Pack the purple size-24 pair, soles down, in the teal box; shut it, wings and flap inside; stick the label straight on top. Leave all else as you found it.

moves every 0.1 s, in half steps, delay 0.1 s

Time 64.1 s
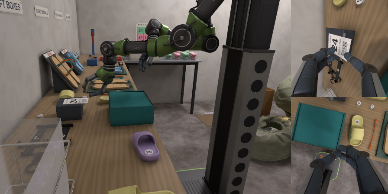C519 R495552524462591485452494588000t500496645i512506646m488505646e590519562 L429575488430569483567572516022t500520646i512481647m488481647e536507466

hold
hold
hold
L501522501
L500544500
L492554500
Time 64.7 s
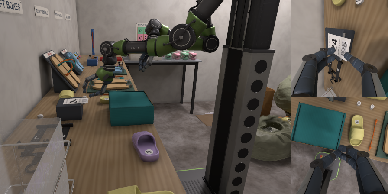C519 R495552524462591485452494588000t500496645i512506646m488505646e590519562 L429578489430570483568572516022t500520646i512481647m488481647e535506467

L480548496
L472532493
L471518491t500496500i500505500m500504500
L479504492500502500500t500495500i500506500m500505500
L490496495t500495500m500505500
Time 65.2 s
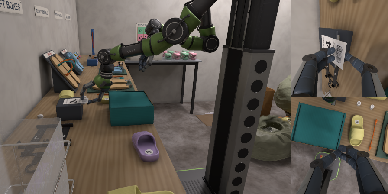C519 R494552524462591485452494588000t500496645i512506646m488505646e590519562 L424585488430570483568572516019t500519646i512483647m488483647e526499469

L500490497t500495500i500506500m500505500
L506488500t500495500i500506500m500505500
L508488500t500495500i500506500m500505500
L508488500t500495500i500506500m500505500
L507490499t500495500i500505500m500505500
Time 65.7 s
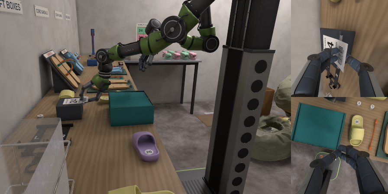C519 R495552524462591485452494588000t500496645i512506646m488505646e590519562 L424583488430570484568572515003t500511646i512492647m488491647e528501468

L507490499t500495500i500502499m500505500
Lt500497498i500504498m500502499
Lt500494496i500506496m500504497
Lt500492495i500508496m500506496
Li500507497
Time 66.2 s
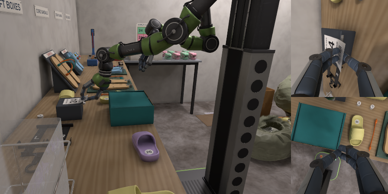C519 R494552524462591485452494588000t500496645i512506646m488505646e590519562 L424582488430570484568572515000t500508645i512493647m488493646e529502468

L503498500i500508497
Lt500494498m500506498
L501490499
L501472499
L503454500500500503500
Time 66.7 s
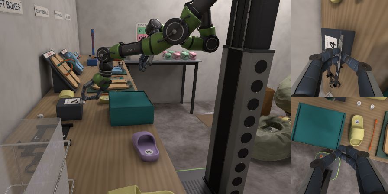C519 R495552524462591485452494588000t500496645i512506646m488505646e590519562 L425582488430570484568572516000t500507645i512494647m488493646e529502468

L506440500498500507500
R493502495497502497500 L513428502496500514500
R477506489492508491500 L517416501494500524500
R453516478485512481500 L526412490495498531500
R430524466477518472500 L534412472497494532500
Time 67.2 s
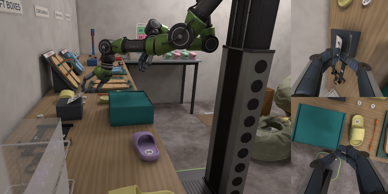C519 R493552523464592484454498589000t500496645i512506646m488505646e586520561 L426569488425564483562577514000t500507645i512494646m488493646e539509466

R413534457472518460500 L548422446498490528500
R405542448469518453500 L565436426502488523500
R407546441467514449500 L586450423503490519500
R413544439470514449500 L610462437502494514500
R427538442476514452500 L627472459499500514500
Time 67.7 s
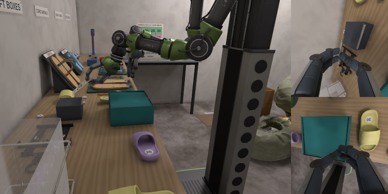C519 R476560513489594469468526591000t500496645i512506646m488505646e559523557 L437555477416550478547586518000t500507645i512494646m488493646e560519458

R442532450481514461500 L637482482495504512500
R461522465487510471500 L635492500491506511500
R478512479 L625500517488506511500
L606508526490506509500
R497500497499502499500 L589514530491506508500
